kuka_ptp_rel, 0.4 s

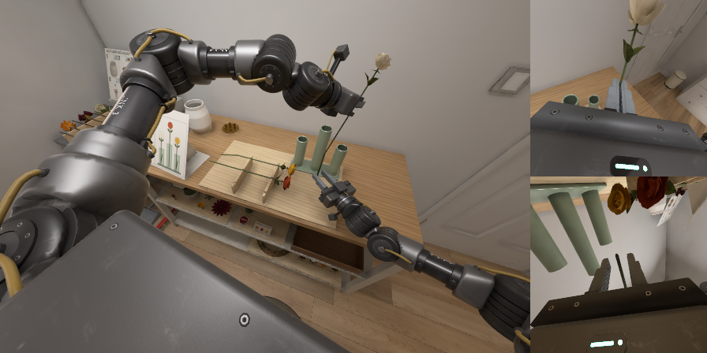R joints 57 23 -98 92 27 -11 59, 602 63 155, 60 80 -2, -80 60 1, 31. L joints 104 31 -93 108 -34 -30 -60, 665 33 414, 75 -56 -36, -59 -80 1, 2. Torso joints 756. Camera 119 37 649, 58 31 -75, 47 -88 0

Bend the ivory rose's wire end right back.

R: PTP_REL {A1 0.02, A2 -1.06, A3 0.32, A4 -1.37, A5 -0.41, A6 0.19, A7 0.30}
L: PTP_REL {A1 -0.04, A2 0.07, A3 0.00, A4 -0.03, A5 0.08, A6 0.06, A7 -0.08}
L: GRIP(0.0)
